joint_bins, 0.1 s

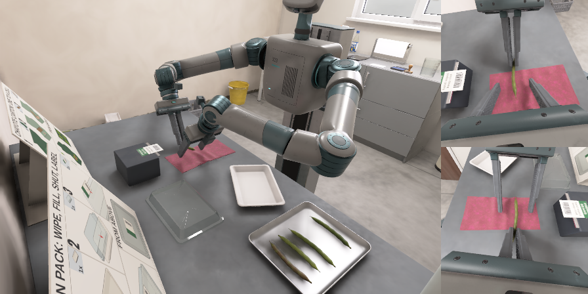R joints 70 38 -68 106 -91 71 -21, 604 -50 34, 6 57 -82, 99 -11 0, 9. L joints 73 35 -72 103 -88 69 -24, 607 27 36, 2 -57 -82, -100 -5 1, 80. Torso joints 616. Base. Camera 1044 779 567, -52 -68 -51, -81 59 4

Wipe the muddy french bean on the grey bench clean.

128 128 128 128 128 128 128 16 128 128 128 128 128 128 128 160 128 128 128 128
